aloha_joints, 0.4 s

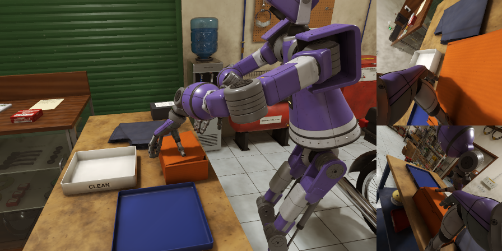R joints 68 38 -80 135 20 -70 47, 359 21 968, 19 7 -98, 67 72 18, 96, tips 15 -12 123, 21 105 124, 4 106 125, -13 107 121. L joints 92 40 -95 99 48 -68 42, 519 156 927, -9 32 -94, -91 35 21, 96, tips 15 14 122, 21 -105 125, 4 -106 126, -13 -107 121. Torso joints 496. Camera 396 989 1402, 5 -92 -40, -100 -5 -3
[1.614, 0.707, -1.655, 1.736, 0.841, -1.193, 0.727, 1.00, 0.015, 0.014, 0.122, 0.021, -0.105, 0.125, 0.004, -0.106, 0.126, -0.013, -0.107, 0.121, 1.185, 0.671, -1.402, 2.363, 0.354, -1.215, 0.821, 1.00, 0.015, -0.012, 0.123, 0.021, 0.105, 0.124, 0.004, 0.106, 0.125, -0.013, 0.107, 0.121, 0.496]

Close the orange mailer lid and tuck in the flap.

[1.567, 0.760, -1.653, 1.814, 0.688, -1.131, 0.838, 0.92, 0.021, 0.008, 0.125, 0.021, -0.106, 0.125, 0.004, -0.106, 0.125, -0.013, -0.107, 0.121, 1.198, 0.901, -1.319, 2.366, 0.352, -0.997, 0.831, 1.00, 0.015, -0.012, 0.123, 0.021, 0.106, 0.124, 0.004, 0.107, 0.125, -0.012, 0.107, 0.121, 0.496]
